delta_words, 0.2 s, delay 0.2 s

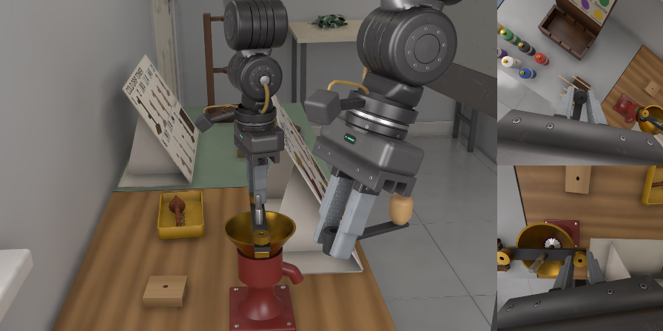R 3 423 913, 0 100 0, -28 0 96, 24. L 81 301 532, -32 94 -15, -42 0 91, 23. Base. Camera 618, -1 38 93, 100 3 0

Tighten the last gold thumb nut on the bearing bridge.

R right 0 cw 57 close 24 L right 0 tipaway 0 close 23 B500500500
